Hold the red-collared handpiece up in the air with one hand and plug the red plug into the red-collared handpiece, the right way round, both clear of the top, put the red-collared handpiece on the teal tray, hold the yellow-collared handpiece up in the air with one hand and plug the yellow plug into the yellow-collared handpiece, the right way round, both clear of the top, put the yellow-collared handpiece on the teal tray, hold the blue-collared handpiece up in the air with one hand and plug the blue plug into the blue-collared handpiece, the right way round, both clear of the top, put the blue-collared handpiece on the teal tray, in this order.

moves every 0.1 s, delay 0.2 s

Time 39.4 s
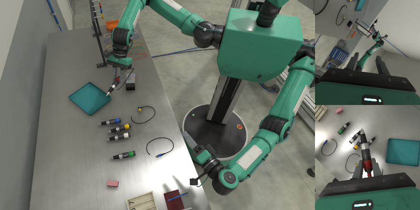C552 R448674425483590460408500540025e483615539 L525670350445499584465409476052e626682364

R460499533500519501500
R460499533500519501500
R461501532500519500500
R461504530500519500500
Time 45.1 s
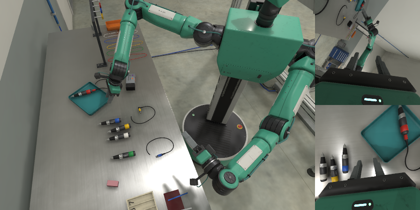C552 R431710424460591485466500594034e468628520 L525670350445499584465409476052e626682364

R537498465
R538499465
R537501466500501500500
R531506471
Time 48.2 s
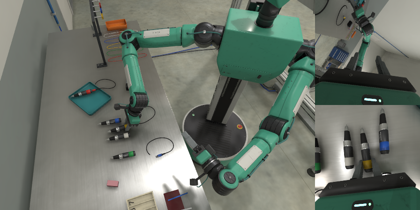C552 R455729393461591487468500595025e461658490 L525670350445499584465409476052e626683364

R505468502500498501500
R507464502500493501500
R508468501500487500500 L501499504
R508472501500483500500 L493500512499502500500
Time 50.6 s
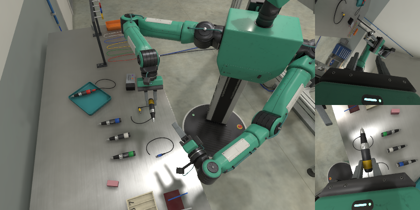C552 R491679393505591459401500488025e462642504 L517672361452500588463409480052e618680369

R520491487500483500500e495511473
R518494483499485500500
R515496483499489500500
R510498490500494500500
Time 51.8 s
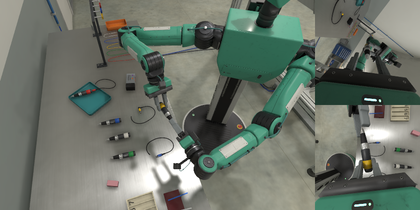C552 R504674384520591464412500452025e459650487 L513672367452500588463409480052e618680369

L490499522500500500500
L496499512
hold
hold
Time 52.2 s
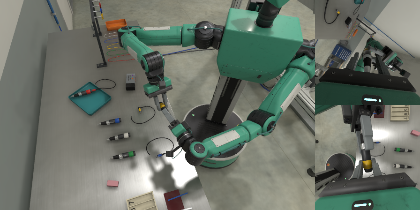C552 R504673384520591463412500452025e459650487 L507672379451501587463409480052e616684374

hold
L502498501500500500460
L502498501500500500460
L502499501500500500461
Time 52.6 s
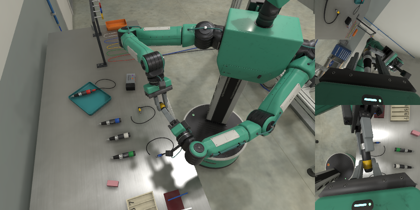C552 R504674384520591464412500452025e459650487 L507672379451500587463409480050e615685374

hold
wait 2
R501499501500500500510
R501499501500500500509
hold
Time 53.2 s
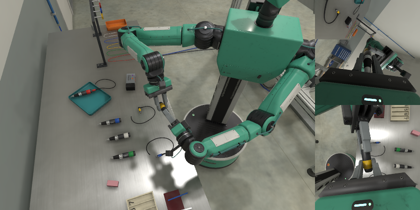C552 R504674384520591464412500452025e459650487 L507672379451500587463409480025e615685374

hold
R498499508
R490500521
R483503532500501501500
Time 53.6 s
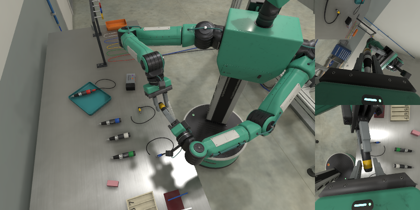C552 R504674385520591464412500452034e459650487 L507672379451501587463409480025e615685374

R478509539501503501500
R475517539502504501500
R475524536502504501500
R475530532502503501500
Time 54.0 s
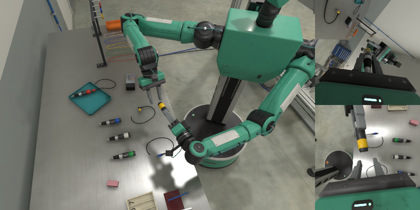C552 R495677399518591464411500455034e462642505 L507672379451501587463409480025e615685374

R476534528502503501500 L501498500
R476536527502504501500
R476535527502504501500
R477535527502504501500
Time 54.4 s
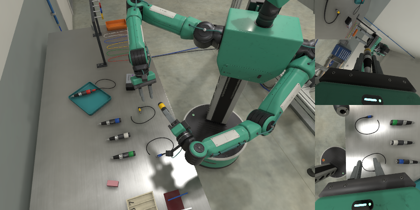C552 R486689410516592465409500459034e470629522 L507672379451501587463409480025e615685374

R478536527502504501500
R481536522502504501500
R488535514502504501500e497504497
R495526507
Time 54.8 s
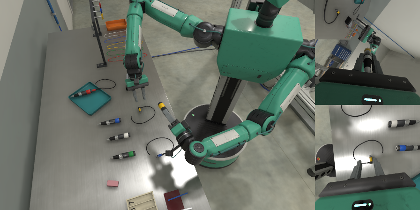C552 R474707423513594467406500465034e474622528 L507672379451501587463409480025e615685374

R499511503501501501500
hold
R502498501
hold
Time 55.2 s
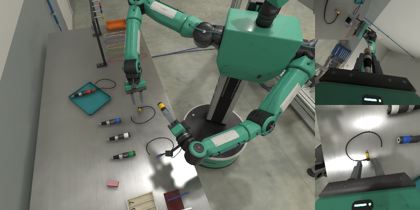C552 R471717426511594469405500468034e473623527 L507672379451501587463410480025e615685374

R502505499500500500487
R503515495
R503522492
R503523491
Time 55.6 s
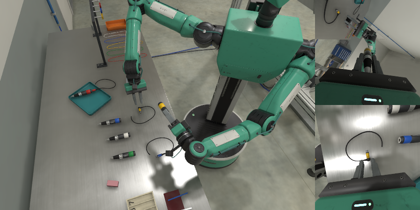C552 R471718426511594469405500468021e473624527 L507672379451501587463409480025e615685374

R504519493
R504513496499501501500
R502507499
R502502500500500500500
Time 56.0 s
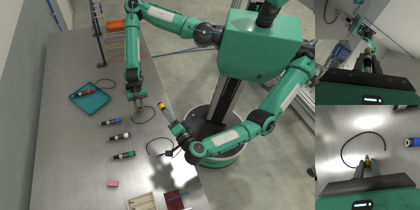C552 R472728422511594469405500468021e469629521 L507672379451501587463409480025e615685374

hold
R501500500
hold
R501500500500500500479
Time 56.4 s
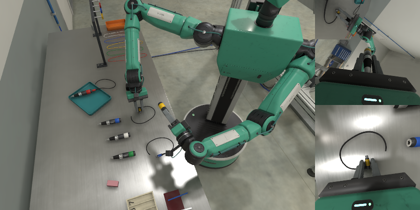C552 R472729422510594469405500468021e468630520 L507672379451501587463409480025e615685374

hold
hold
hold
R501492500
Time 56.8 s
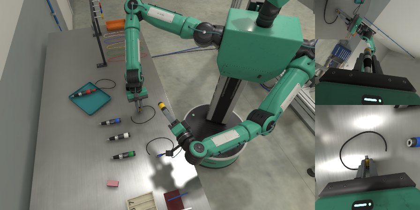C552 R473729422511594469405500468011e468630520 L507672379451501587463409480025e615685374

R501479500
R501464501
R502453501
R502448501
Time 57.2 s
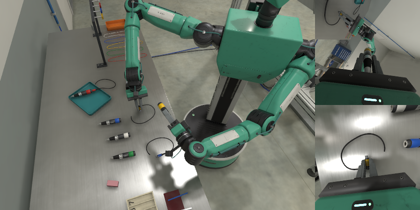C552 R472723422511594469405500468011e469628521 L507672379451501587463409480025e615685374

R502448501500498500500e508495514
R502449500500497500500e506500512
R504449499500495500500
R509451499500494500500
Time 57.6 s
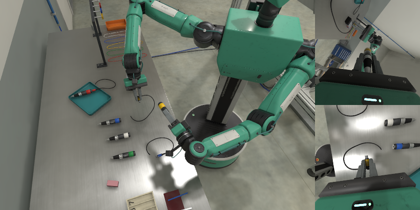C552 R473701422511594469406500467011e474623528 L507672379451501587463409480025e615685374

R515452496500494500500
R523458491500494500500
R532467485500494499500
R534477479500494499500
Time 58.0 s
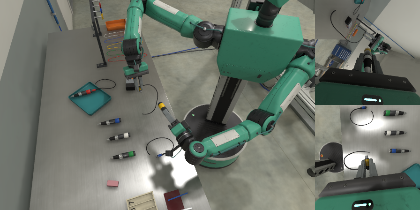C552 R477680420513594470409499459011e475624531 L507672379451501587463409480025e615684374

R529487474499495500500
R520494478499497500500
R509498490
hold
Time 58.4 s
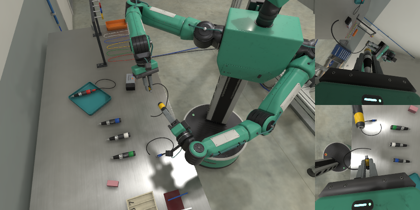C552 R489672410516594470412500452011e468631520 L507672379451501587463409480025e615684374

hold
hold
hold
hold
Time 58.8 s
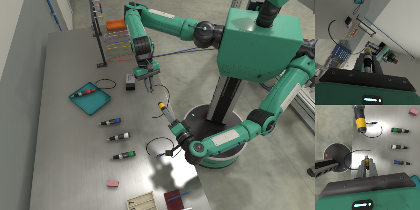C552 R490672409516594470412500452011e466633517 L507672379451501587463409480025e615684374

hold
hold
hold
hold
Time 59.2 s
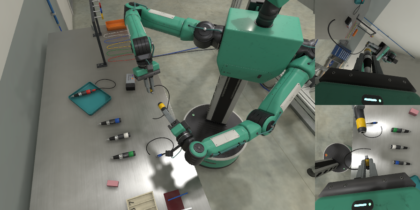C552 R490672409516594470412500452011e466633517 L507672379451501587463409480025e615684374

hold
hold
hold
hold
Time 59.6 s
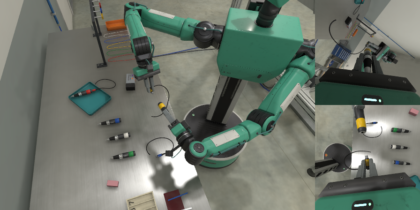C552 R490672409516594470412500452011e466633517 L507672379451501587463409480025e615684374

hold
hold
hold
hold
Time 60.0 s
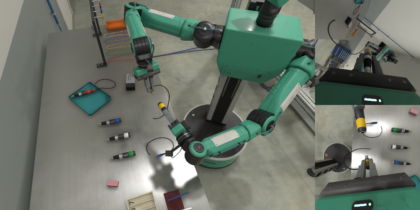C552 R490672409516594470412500452011e466633517 L507672379451501587463409480025e615684374

hold
hold
hold
hold
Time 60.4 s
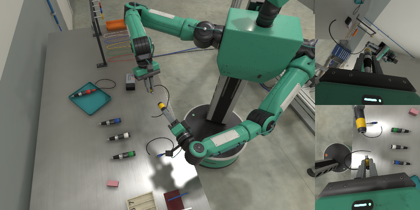C552 R490672409516594470412500452011e466633517 L507672379451501587463409480025e615684374

hold
hold
hold
hold
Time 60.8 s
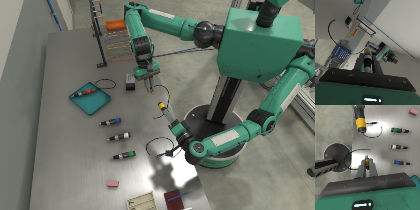C552 R490672409516594470412500452011e466633517 L507672379451501587463409480025e615684374

hold
R505499495 L502499501510500482500
R509499488 L502499501521499463500
R510499485 L502498500525499456500
R509499485 L502499500526500456500e501494495
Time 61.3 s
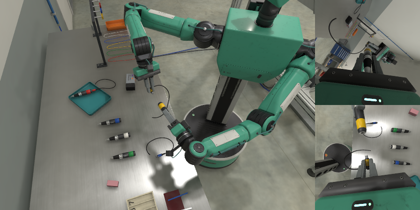C552 R491672408516594470412500452011e466634515 L507672379451501587453415475025e615684374

R510499486 L501498501526500456500
R510499487 L501498502525499456500
R508498489 L502498502525499456500
R507498491 L502498501525500456500
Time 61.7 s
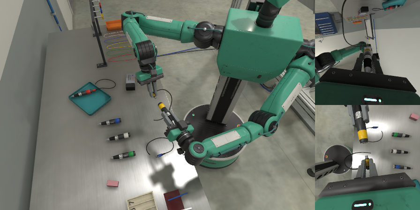C552 R494672401516594470412500452011e462641506 L507672379451500587415476453025e617683372

R505499493 L502498501525500456500
R504499496 L502498501524500459500e501492495
L502499500515499474500
hold
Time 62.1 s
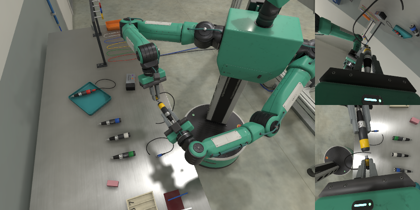C552 R497672397516594470413500452011e461645499 L507672379451501587425550458025e617682370

hold
hold
hold
R501499500
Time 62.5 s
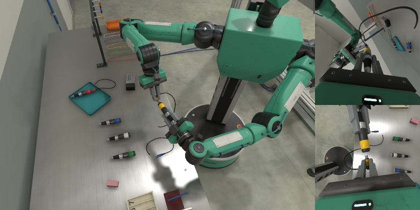C552 R497672396516594470412500452011e461645498 L507672379451501587439571465025e619681369

hold
hold
hold
hold
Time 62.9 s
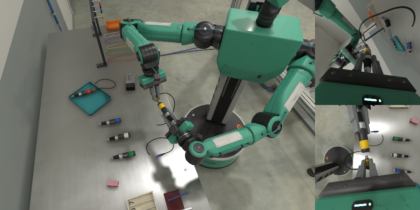C552 R497672396516594470412500452011e461646498 L507672379451501587439571465025e619681369

hold
hold
hold
hold
